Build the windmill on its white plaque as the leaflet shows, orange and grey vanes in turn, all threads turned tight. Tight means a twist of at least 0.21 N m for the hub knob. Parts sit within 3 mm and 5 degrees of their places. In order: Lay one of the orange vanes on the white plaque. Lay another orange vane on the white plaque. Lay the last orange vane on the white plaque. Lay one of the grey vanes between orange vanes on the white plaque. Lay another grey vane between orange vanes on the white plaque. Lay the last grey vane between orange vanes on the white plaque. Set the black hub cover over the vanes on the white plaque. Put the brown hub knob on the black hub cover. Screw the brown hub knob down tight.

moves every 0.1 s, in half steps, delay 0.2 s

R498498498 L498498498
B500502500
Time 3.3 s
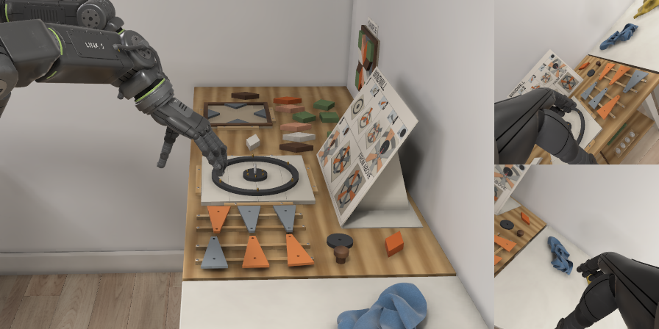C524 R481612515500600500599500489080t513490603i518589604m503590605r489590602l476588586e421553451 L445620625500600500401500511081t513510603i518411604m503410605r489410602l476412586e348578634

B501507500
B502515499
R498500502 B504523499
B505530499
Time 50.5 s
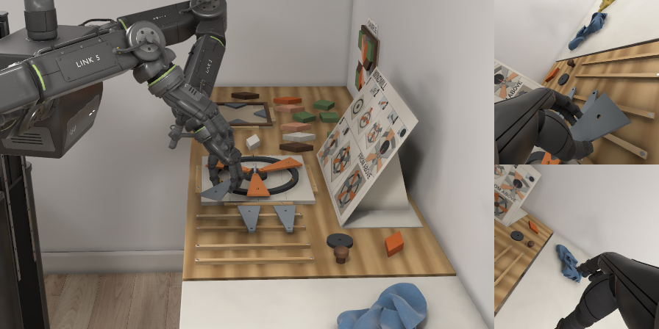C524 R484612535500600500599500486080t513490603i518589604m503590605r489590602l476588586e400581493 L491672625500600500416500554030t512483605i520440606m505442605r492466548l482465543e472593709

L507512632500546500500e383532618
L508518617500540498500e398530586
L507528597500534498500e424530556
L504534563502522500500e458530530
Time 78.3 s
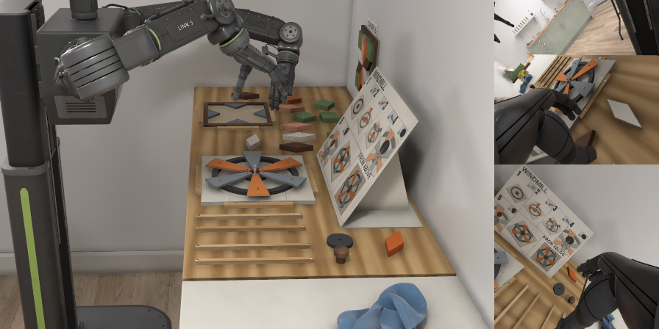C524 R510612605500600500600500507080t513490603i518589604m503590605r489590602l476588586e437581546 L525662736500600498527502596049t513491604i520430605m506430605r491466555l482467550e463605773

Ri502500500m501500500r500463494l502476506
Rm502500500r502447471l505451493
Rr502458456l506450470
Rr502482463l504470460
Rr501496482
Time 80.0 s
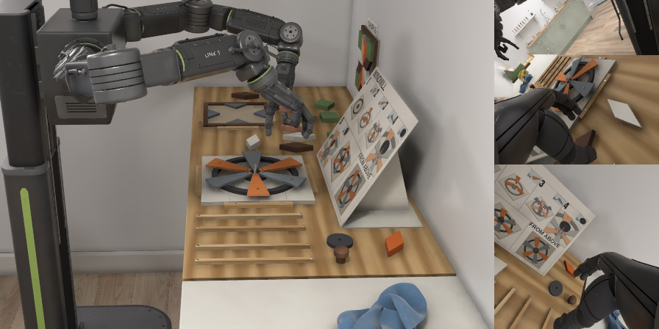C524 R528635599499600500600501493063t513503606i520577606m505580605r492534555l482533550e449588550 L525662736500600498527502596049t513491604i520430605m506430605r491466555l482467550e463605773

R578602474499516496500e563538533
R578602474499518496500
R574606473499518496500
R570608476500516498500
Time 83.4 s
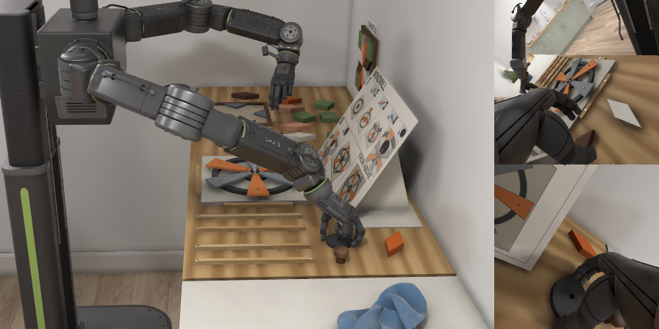C524 R556690589501600500596499472054t513502605i520570605m505569605r492534556l482533550e473609567 L525662736500600498527502596049t513491604i520430605m506430605r491466555l482467550e463605773

R497462503t501518499m500492498r500500497l501500498
R489434513502498500500t501518499i499491500m500491499l501500498e491464488 Le503502497
R480416531502494500500i499490499r500500498
R462424558500488500500r500500498l500500498
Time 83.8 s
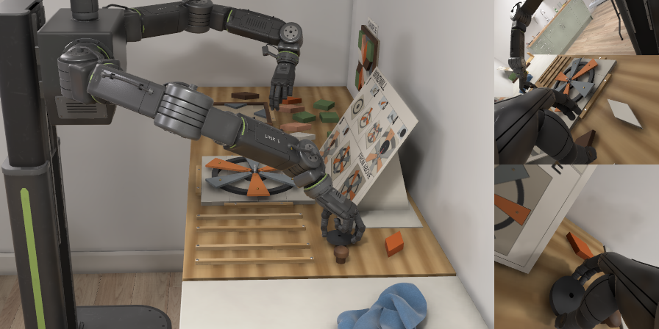C524 R556684590501600500596499472051t513505605i520569605m505569605r492534553l482533548e472606565 L525662736500600498527502596049t513491604i520430605m506430605r491466555l482467550e463605773

R449444585500484500500m500491498r500500498l500500498
R439466602500482500500e500482502
R434480609500480502500r500500498l500500498e508486510
R433488611500478502500e514488517
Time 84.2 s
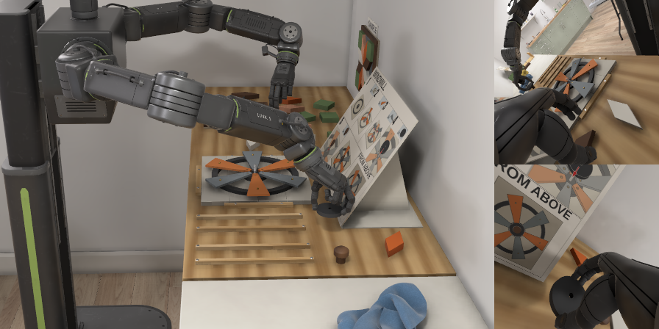C524 R548673603501600500598499480050t513505605i520568605m505568605r492534551l482533546e470600563 L525662736500600498527502596049t513491604i520430605m506430605r491466555l482467550e463605773

R433492611500478502500e520488524
R433494611500478500500i499491499r500501498l500501499
R431496612500478500500
R431500612500478502500
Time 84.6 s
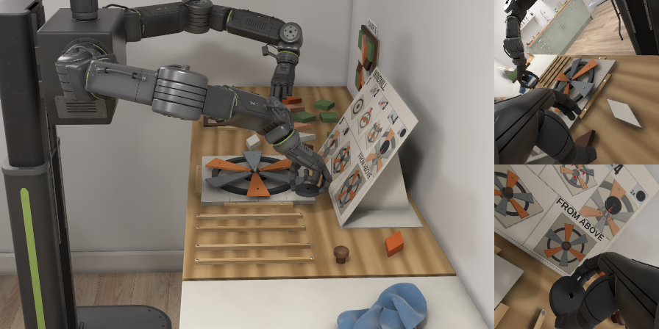C524 R537672622501600500600499493050t513505605i520568605m505568605r492534549l482533544e472598566 L525662736500600498527502596049t513491604i520430605m506430605r491466555l482467550e463606773

R433502611500478502500e535502547
R433506611500480502500r500501499l500501499e539502555
R432506609500480500500e541502565
R432508609502478500500e540504569
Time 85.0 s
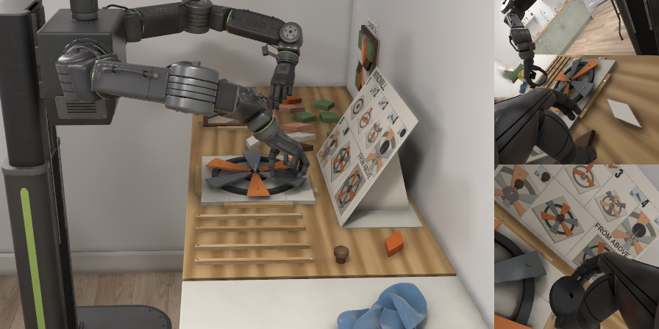C524 R525672642501600500600499506050t513505605i520568605m505568605r492535548l482534544e478599574 L525662736500600498527502596049t513491604i520430605m506430605r491466555l482467550e463606773

R434508607502478500500
R441508595502482502500
R448510581500484502500
R464512557500488500500
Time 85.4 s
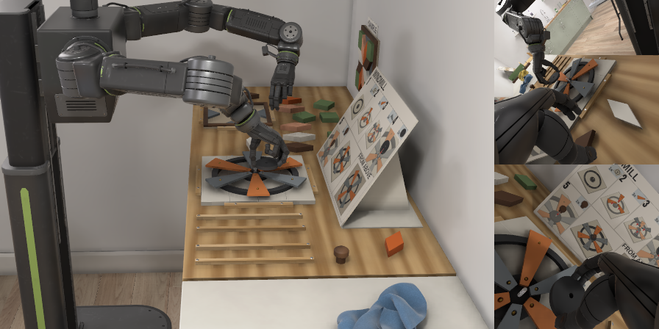C524 R514674661501600500598499518050t513505605i520568605m505568605r492535547l482535543e485600586 L525662736500600498527502596049t513491604i520430605m506430605r491466555l482467550e463605773

R475514536500492500500
R487510517
hold
hold
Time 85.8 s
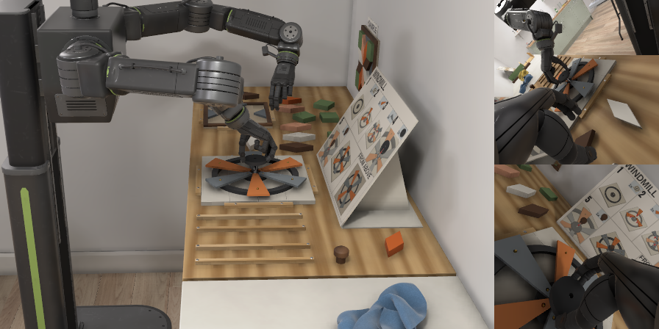C524 R509676669501600499597500523050t513505605i520568605m505568605r492535547l482535543e487602592 L525662736500600498527502596049t513491604i520430605m506430605r491466555l482467550e463605773

R498500498
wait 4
R499500496
hold
hold
hold
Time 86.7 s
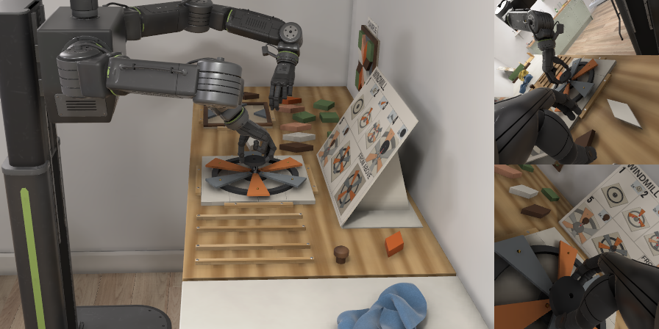C524 R509676669500600500597500524050t513505605i520568605m505568605r492535547l482535543e487603593 L525662736500600498527502596049t513491604i520430605m506430605r491466555l482467550e463605773

hold
R500498498504500499500
R502498498506500501500
R502500498
R501504496
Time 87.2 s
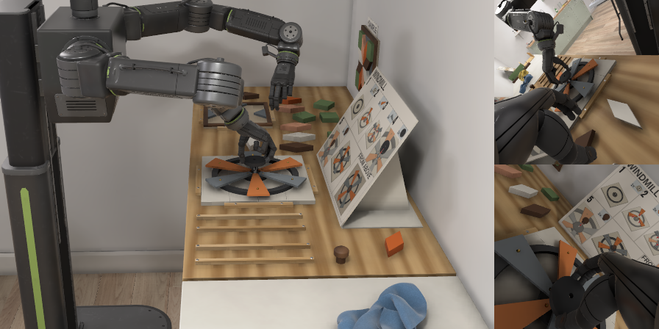C524 R509676669500600500597500524050t513505605i520568605m505568605r492535547l482535543e487603593 L525662736500600498527502596049t513491604i520430605m506430605r491466555l482467550e463605773

R500508498502500500500
R498510498
R498512498
R498512498e503504505
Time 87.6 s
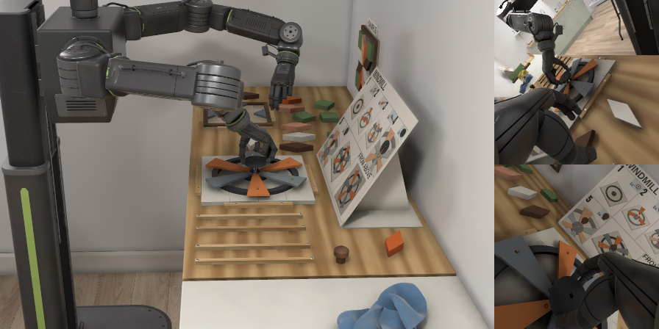C524 R510677669500600503597499524050t513505605i520568605m505568605r492535547l482535543e487604591 L525662736500600498527502596049t513491604i520430605m506430605r491466555l482467550e463605773

R498514498
R498512498
R500512498
R500512498
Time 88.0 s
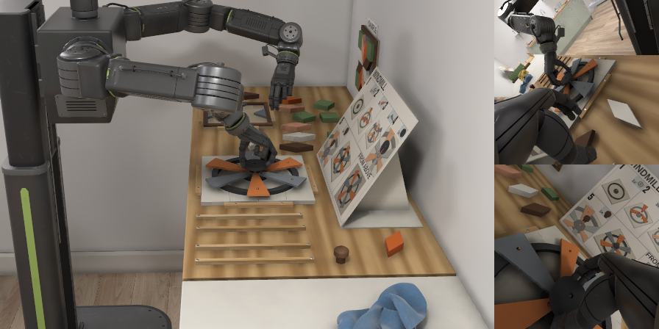C524 R510680669500600503597499524050t513505605i520568605m505568605r492535547l482535543e487605592 L525662736500600498527502596049t513491604i520430605m506430605r491466555l482467550e463605773

R498512498
R498508498
R498504498
hold
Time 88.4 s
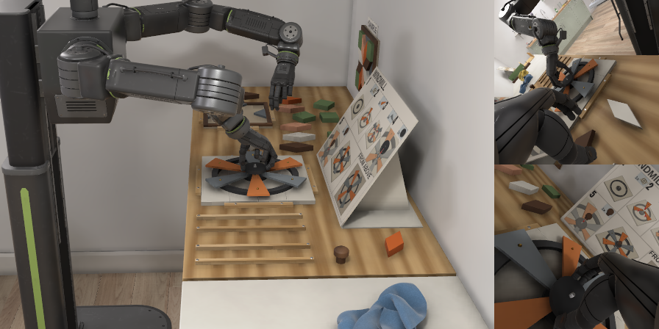C524 R510682669500600503597499524050t513505605i520568605m505568605r492535547l482535543e487607592 L525662736500600498527502596049t513491604i520430605m506430605r491466555l482467550e463605773

hold
Rt501513499i499493499m500494499
Rt500505500i500498500m500498500
Rt500499500i500501500m500501500
Rt500499500i500502500
Rt500499500i500502500m500502500
Rt500498500i500502500m500502500
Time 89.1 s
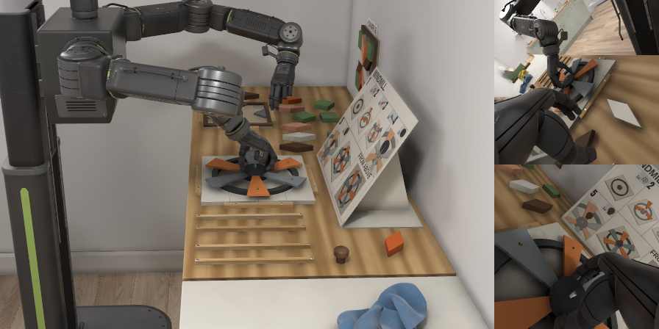C524 R510683669500600503597499524055t513503604i520570605m505570605r492535547l482535543e487607592 L525662736500600498527502596049t513491604i520430605m506430605r491466555l482467550e463605773

Rt500495500i500507500m500507500r500500501l500500501
Rt500492500i500511500m500512500r500500503l500500502
Rt500495500m500510500r500499503l500499503
Rt500499500r500499506l501498505
Rl500499503
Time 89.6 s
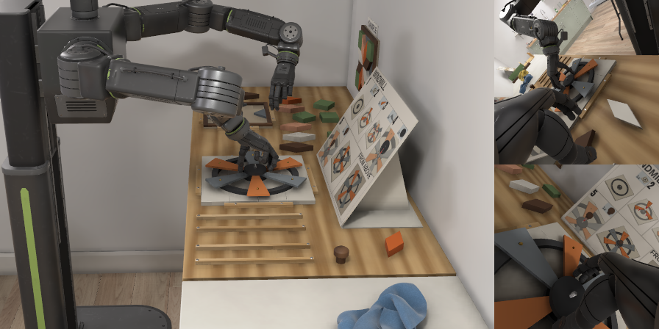C524 R510683669500600503597499524072t513495605i520580606m505580606r492535550l481535545e487607592 L525662736500600498527502596049t513491604i520430605m506430605r491466555l482467550e463605773

Rr500499504l500500502
R500496498r500500502l500500501
R499482496l501499502
R502464489
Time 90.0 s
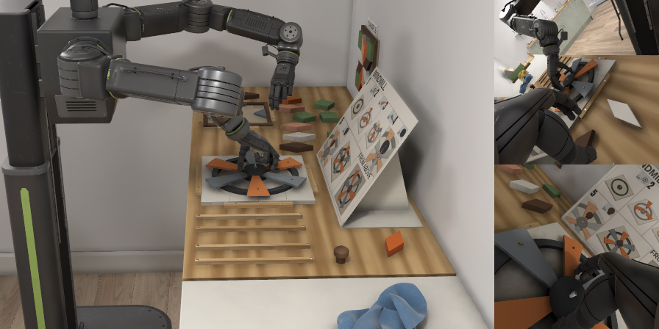C524 R510683669500600503597499524072t513497605i520581605m505582605r492534555l482534548e487607592 L525662736500600498527502596049t513491604i520430605m506430605r491466555l482467550e463605773

R514454464500504500500
R528456434500506500500t500502500i500498500m500498500e477460442
R541466407500510500500t500508500i500492500m500492500
R545478391498510500500t500511500i500489500m500488500
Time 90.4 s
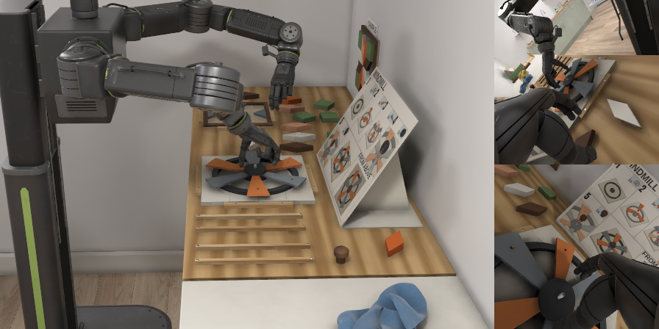C524 R512677665500600503597499522072t513497605i520581605m505582605r492534555l482533550e486604589 L525662736500600498527502596049t513491604i520430605m506430605r491466555l482467550e463605773

R548486385498512500500t500511500i500489500m500489500
R550490384498512498500t500504500i499499500m500498500e453488428
R550492384498512498500i500499500m500499500e453490437
R550492384498512498500m500499500e452492439
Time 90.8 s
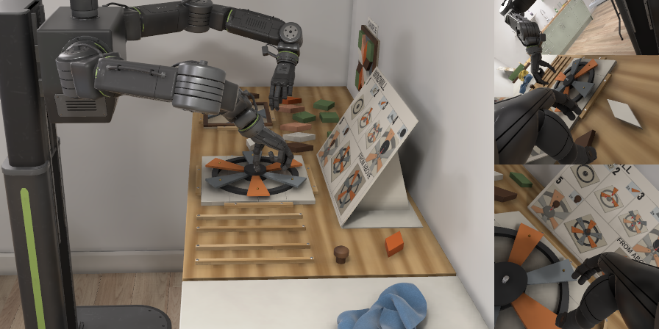C524 R520673647500600503599499516049t513508605i520570606m505570605r492534555l482533550e479600575 L525662736500600498527502596049t513491604i520430605m506430605r491466555l482467550e463605773

R551492382498512500500t500506499i500495499m500495499r500500499e453496445
R550494382498512500500t500501500i500498500m500498500r499500500e457496454
R550498382498512500500t500502500i500498500m500498500e463498463
R550500384498512500500m500501500r500500501e466510467
